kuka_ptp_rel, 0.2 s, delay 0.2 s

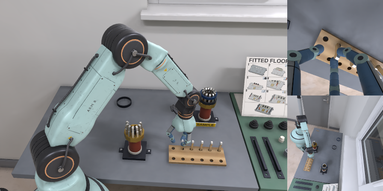R joints 56 35 106 7 37 29, 271 -408 930, 1 0 -100, -1 -100 0, 25, tips 0 -34 147, 13 5 149, -12 4 149. Torso joints 314. Base. Camera -472 -295 1755, 78 5 -62, 6 -100 -1

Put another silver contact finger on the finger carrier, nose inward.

PTP_REL {A1 -1.05, A2 -5.18, A3 2.23, A4 -0.45, A5 2.73, A6 7.78}
GRIP(9.7)
